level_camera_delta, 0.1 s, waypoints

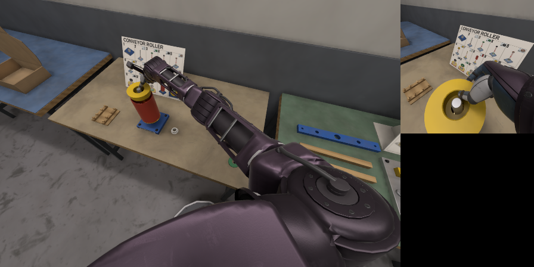R -276 448 543, -60 79 -8, -3 7 100, 8, tips 14 25 104, 13 54 104, 5 38 53, -9 36 47, -18 35 43. Base. Camera 693, 0 85 52, 100 0 0

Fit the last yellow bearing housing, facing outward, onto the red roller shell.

R500513500500500500492t505533483i506470485m500499501r500500500l501499501 B500499500
